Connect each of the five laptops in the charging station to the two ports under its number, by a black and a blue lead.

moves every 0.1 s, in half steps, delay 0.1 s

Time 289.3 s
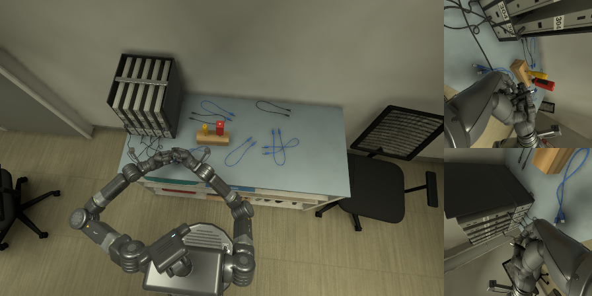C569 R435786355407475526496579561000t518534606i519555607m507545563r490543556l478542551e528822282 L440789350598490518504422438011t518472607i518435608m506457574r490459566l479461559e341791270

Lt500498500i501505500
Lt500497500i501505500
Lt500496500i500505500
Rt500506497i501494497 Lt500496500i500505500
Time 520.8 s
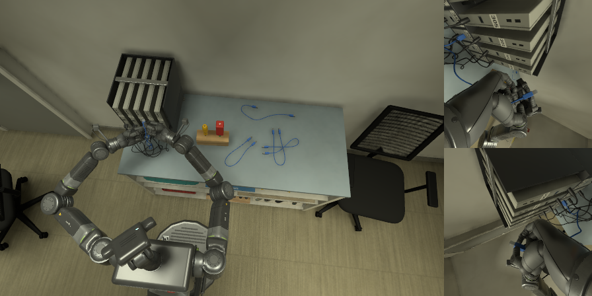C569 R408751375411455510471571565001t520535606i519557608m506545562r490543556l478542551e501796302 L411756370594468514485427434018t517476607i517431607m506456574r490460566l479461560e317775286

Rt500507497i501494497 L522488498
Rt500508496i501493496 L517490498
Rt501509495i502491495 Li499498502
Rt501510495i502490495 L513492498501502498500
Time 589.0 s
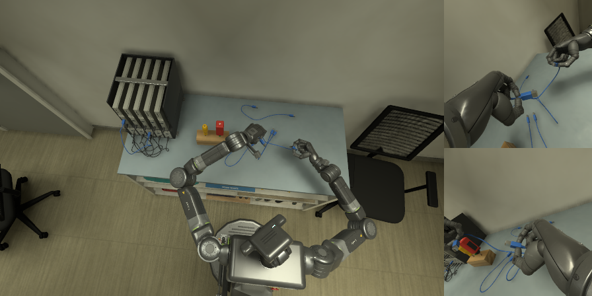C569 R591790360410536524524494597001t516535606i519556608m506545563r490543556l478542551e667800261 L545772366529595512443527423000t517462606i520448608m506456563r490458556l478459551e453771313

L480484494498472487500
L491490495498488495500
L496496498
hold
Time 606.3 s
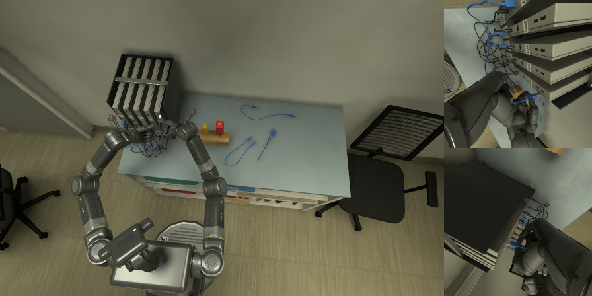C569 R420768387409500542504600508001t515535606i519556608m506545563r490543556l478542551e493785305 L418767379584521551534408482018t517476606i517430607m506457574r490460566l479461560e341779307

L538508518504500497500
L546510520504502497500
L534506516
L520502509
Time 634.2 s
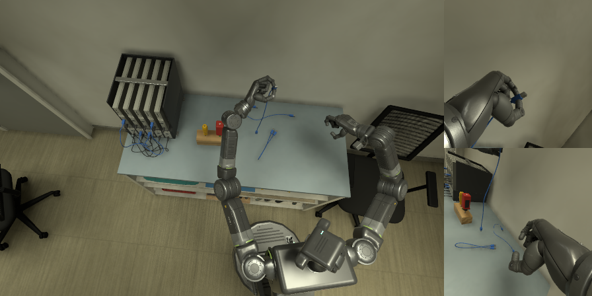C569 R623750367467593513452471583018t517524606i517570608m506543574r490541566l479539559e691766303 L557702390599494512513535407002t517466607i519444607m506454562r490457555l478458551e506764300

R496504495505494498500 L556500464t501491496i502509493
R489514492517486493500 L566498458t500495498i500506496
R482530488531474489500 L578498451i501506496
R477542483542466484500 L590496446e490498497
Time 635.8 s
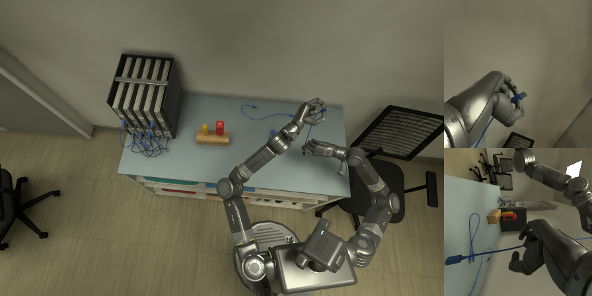C569 R606785360453552571412476459018t517524606i517570608m506543574r490541566l479539559e698799290 L601702366599494512513535407002t517466607i519444607m506454562r490457555l478458551e509767302

R479552489549458481500
R482542491542466486500e482526500
R488526493528478490500
hold
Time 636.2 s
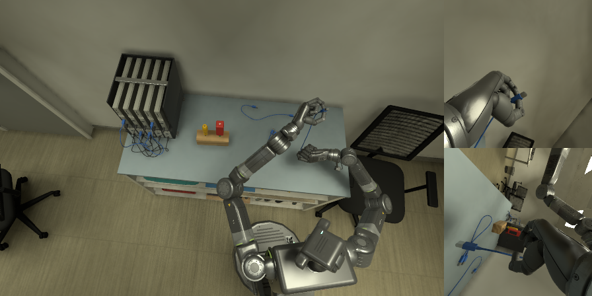C569 R602793359441537571422498437018t517524606i517570608m506543574r490541566l479539559e695804289 L601702366599494512513535407002t517466607i519444607m506454562r490457555l478458551e509766302

R497502496504496497500
hold
hold
hold
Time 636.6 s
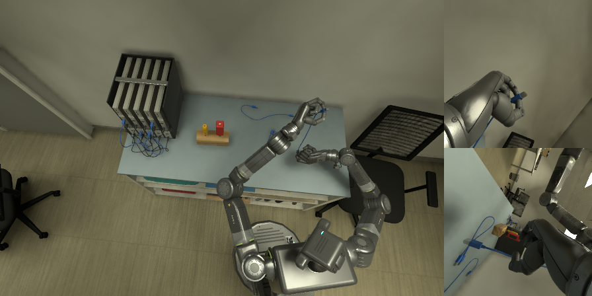C569 R602794359440537571424500435018t517524606i517570608m506543574r490541566l479539559e695804289 L601702366599494512513535407002t517466607i519444607m506454562r490457555l478458551e509766302

hold
R496498498
R496498500 L498496495
hold
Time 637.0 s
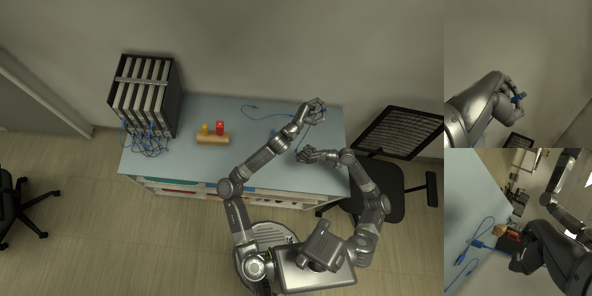C569 R602794359440537571424500435018t517524606i517570608m506543574r490541566l479539559e694804289 L601702366599494512513535407002t517466607i519444607m506454562r490457555l478458551e509766302

hold
L497498496
hold
hold
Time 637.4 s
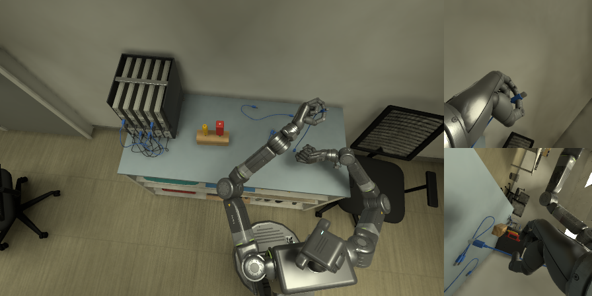C569 R602794359440537571424500435018t517524606i517570608m506543574r490541566l479539559e694804290 L601702365599494512513535407002t517466607i519444607m506454562r490457555l478458551e509767302

hold
hold
hold
hold
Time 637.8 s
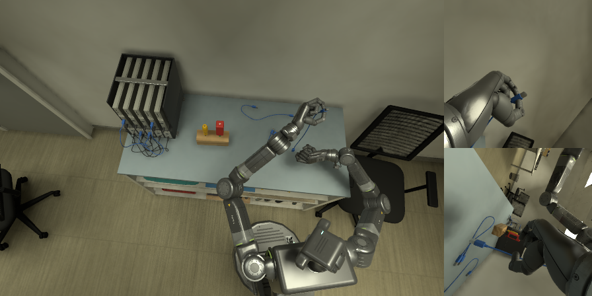C569 R602794359440537571424500435018t517524606i517570608m506543574r490541566l479539559e694804290 L601702365599494512513535407002t517466607i519444607m506454562r490457555l478458551e509767302

hold
hold
hold
hold
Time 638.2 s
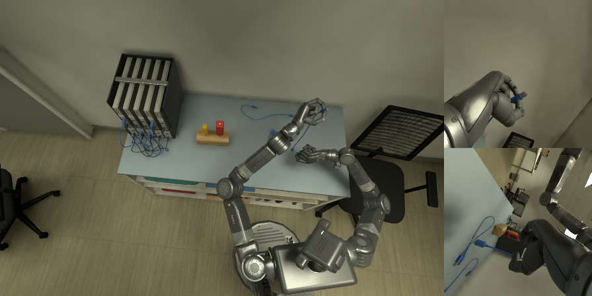C569 R602794359440537571424500435018t517524606i517570608m506543574r490541566l479539559e694804289 L600702366599494512513535407002t517466607i519444607m506454562r490457555l478458551e509767302

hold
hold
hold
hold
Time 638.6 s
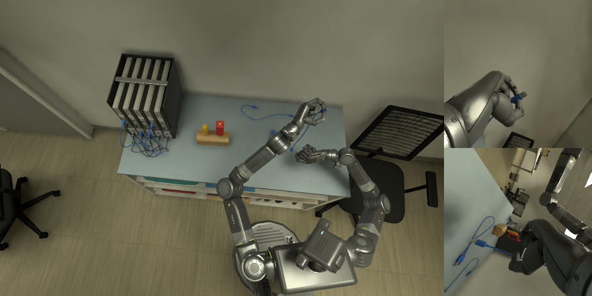C569 R602794359440537571424500435018t517524606i517570608m506543574r490541566l479539559e694804289 L600702366599494512513535407002t517466607i519444607m506454562r490457555l478458551e509767302

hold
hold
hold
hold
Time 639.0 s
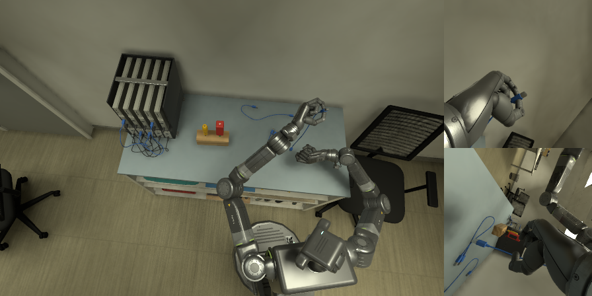C569 R602794359440537571424500435018t517524606i517570608m506543574r490541566l479539559e694804289 L600702366599494512513535407002t517466607i519444607m506454562r490457555l478458551e509767302

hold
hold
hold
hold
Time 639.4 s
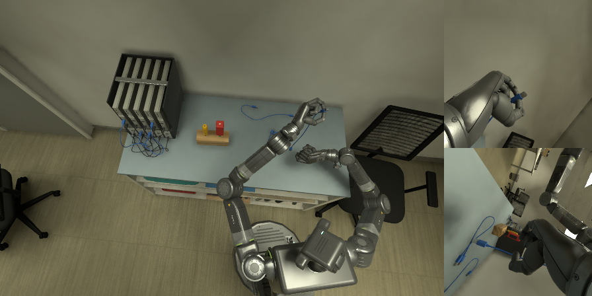C569 R602794359440537571424500435018t517524606i517570608m506543574r490541566l479539559e694804289 L600702366599494512513535407002t517466607i519444607m506454562r490457555l478458551e509767302

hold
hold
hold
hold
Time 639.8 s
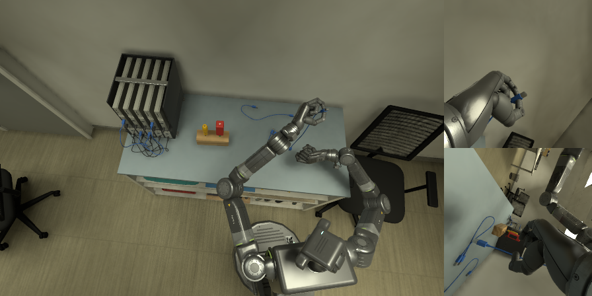C569 R602794359440537571424500435018t517524606i517570608m506543574r490541566l479539559e694804289 L600702366599494512513535407002t517466607i519444607m506454562r490457555l478458551e509767302

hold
R497510505500488500500
R500524513500474500500
R499544527501458498500
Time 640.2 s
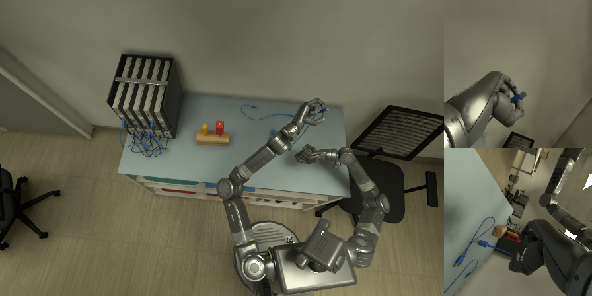C569 R602796360435537566429500430018t517524606i517570608m506543574r490541566l479539559e692806291 L601702365599494512513535407002t517466607i519444607m506454562r490457555l478458551e509767302

R500554534501446498500
R498560538499440497500
R496560537498440499500
R496550529501448498500
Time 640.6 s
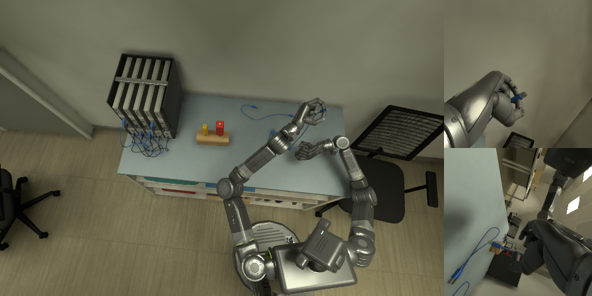C569 R601809367414537534463500407018t517524606i517570608m506543574r490541566l479539559e677805302 L600702366599494512513535407002t517466607i519444607m506454562r490457555l478458551e509767302

R496536520501462498500
R499518511501478498500
hold
hold
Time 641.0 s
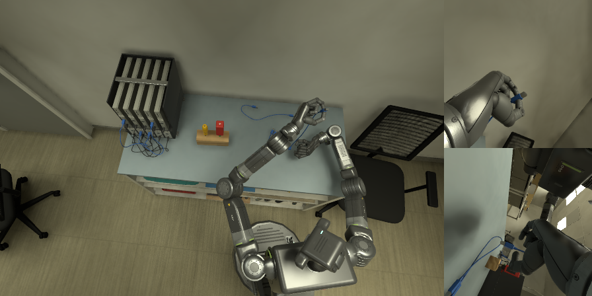C569 R601813369410537522476500403018t517524606i517570608m506543574r490541566l479539559e666799309 L600702365599494512513535407002t517466607i519444607m506454562r490457555l478458551e509767302

R499498497
hold
R491498500
R478498502
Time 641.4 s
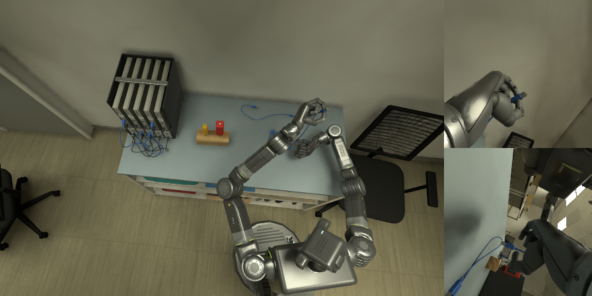C569 R600813369410538522476500403018t517524606i517570608m506543574r490541566l479539559e666799309 L601702366599494512513535407002t517466607i519444607m506454562r490457555l478458551e509767302

R468498505
R466498504
R473496504499500497500
R484496500
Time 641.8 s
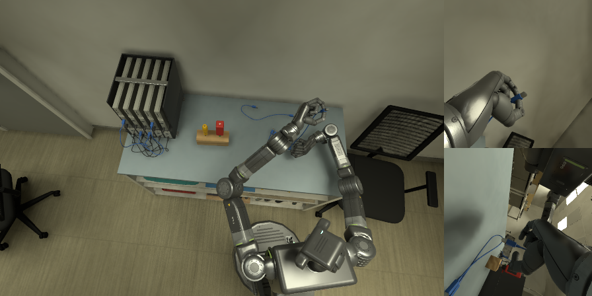C569 R595813370410538522476500403018t517524606i517570608m506543574r490541566l479539559e661799311 L600702366599494512513535407002t517466607i519444607m506454562r490457555l478458551e509767302

R493496501500500500500
hold
hold
hold
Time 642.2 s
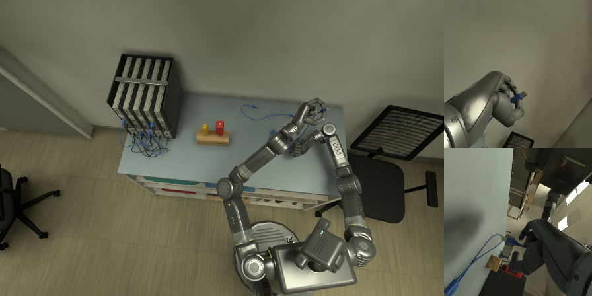C569 R594813370410538522476500403017t517524606i517569608m506543574r490541566l479539559e660798311 L600702366599494512513535407002t517466607i519444607m506454562r490457555l478458551e509767302

Rt500502500i500498500
Rt500505500i500495500
hold
Ri500495500
Rt500502500i501495500
Ri501495500
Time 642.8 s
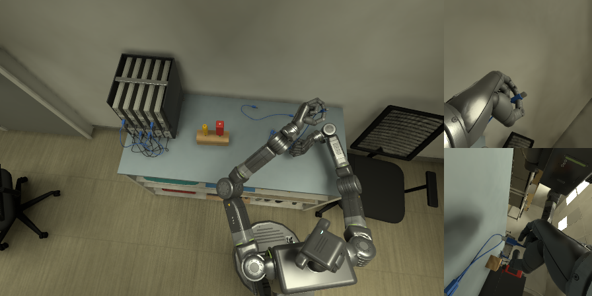C569 R594813370410538522476500403010t517529606i518564608m506543574r490541566l479539559e660798311 L600702366599494512513535407002t517466607i519444607m506454562r490457555l478458551e509767302

Rt500502500i501495500
Rt500503500i500495500
Rt500504500i500495500
Rt500504500i500495500
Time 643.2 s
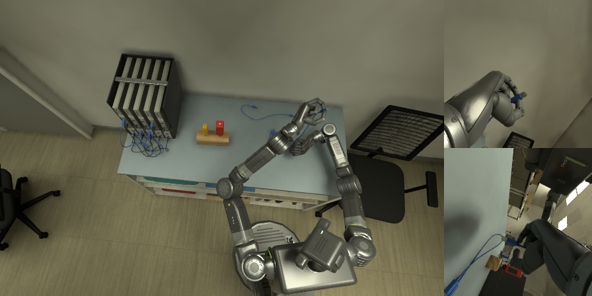C569 R594813370410538522476500403004t517532606i518558608m506543574r490541566l479539559e661798311 L600702366599494512513535407002t517466607i519444607m506454562r490457555l478458551e509767302

Rt500504500i501495500
Rt500503500i501495500
Rt500499500i500499500
Rt501503498i501495497m500500499r500500499
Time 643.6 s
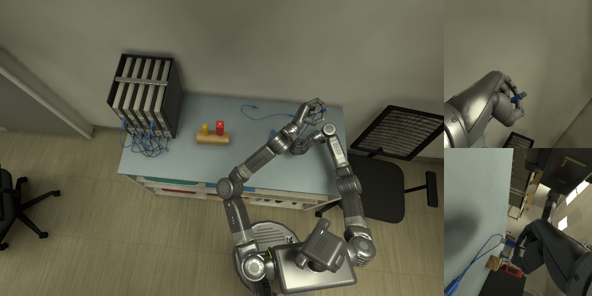C569 R594813370410538522476500403000t517534607i519554609m506543574r490541566l479539559e661798311 L600702366599494512513535407002t517466607i519444607m506454562r490457555l478458551e509767302

Rt501508495i501492494m500500497r500500497l500500498
Rt501512493i502489492l501500497
Rt501511494m500500497r500500497
Rt501512494i503487492m500500497r500500497l501501497
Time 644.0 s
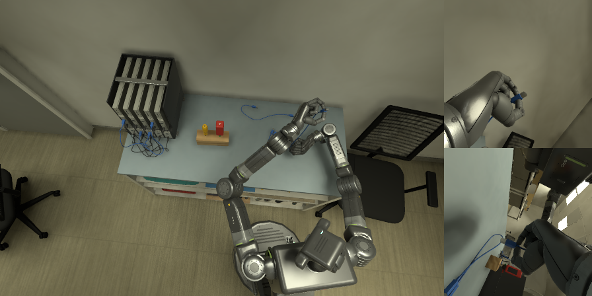C569 R594813370410538522476500403000t518535606i520554609m506543571r490540563l479539557e661798311 L600702366599494512513535407002t517466607i519444607m506454562r490457555l478458551e509767302

Rm500500497
Ri502487491m500500497r500500497l500500498
Rm500500497r500501497l500500498
hold
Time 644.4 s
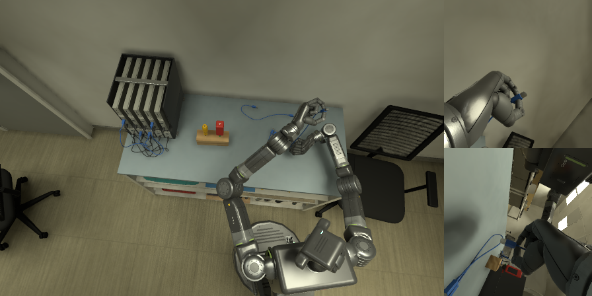C569 R594813370410538522476500403000t517535606i519554609m506543568r490540560l479540554e661798311 L600702366599494512513535407002t517466607i519444607m506454562r490457555l478458551e509767302

Rt501507497i502493496m500500499r500500499
Rt500501500i500499500m500500501r500499502l500500501
Rt500499500i500501500m500500502
Rt500498500i499502500
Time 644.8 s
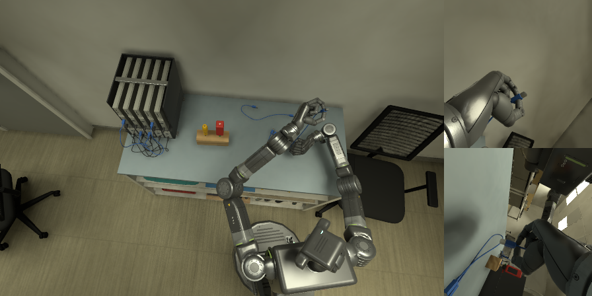C569 R594813370410538522476500403000t517534607i519554610m506543567r490540560l479540554e661798311 L600702366599494512513535407002t517466607i519444607m506454562r490457555l478458551e509767302

Rt500497500i499503500
Rt500495500i499507499m500500502r500500501l500500502
Rt500495501i499508499m500500502r500500502
Rt500498500m500500505r500501503
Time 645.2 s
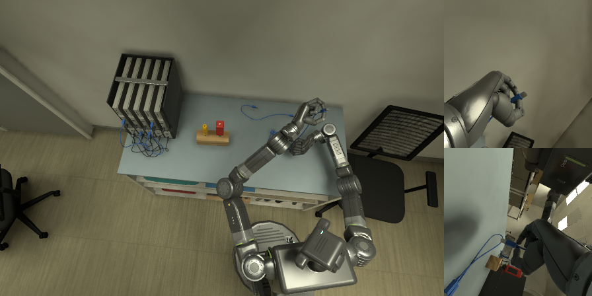C569 R594813370410538522476500403006t517531606i518559609m506543569r490540561l478540555e661798311 L600702366599494512513535407002t517466607i519444607m506454562r490457555l478458551e509767302

Rt500501500m500499503r500501503l500500502
Ri500501499m500500502r500500502
Ri500500499m500501502r500500502
Rm500501502l501500502
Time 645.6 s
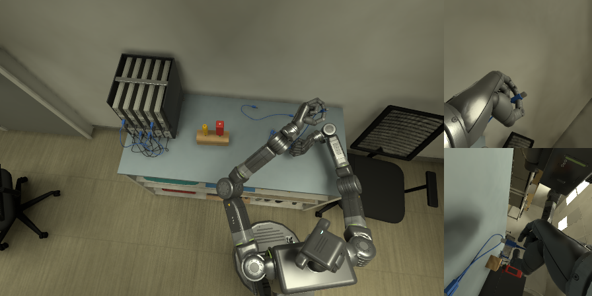C569 R594813370410538522476500403008t517531607i518564608m506544574r490541565l478540558e661798311 L600702366599494512513535407002t517466607i519444607m506454562r490457555l478458551e509767302

R497498496
R492498498r500500501
Rl500499501
hold
hold
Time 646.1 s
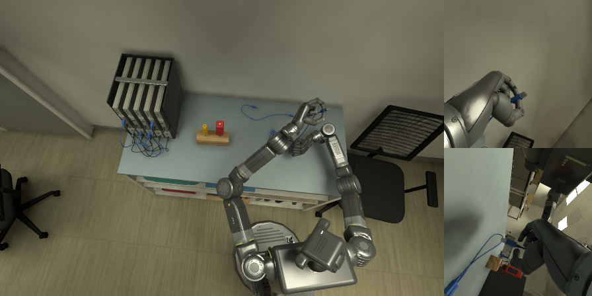C569 R593813370410538522476500403008t517531607i518564608m506544574r490541566l478539560e660798312 L600702366599494512513535407002t517466607i519444607m506454562r490457555l478458551e509767302

hold
Rt500505500i501495500
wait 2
Ri500495500
Ri500495500
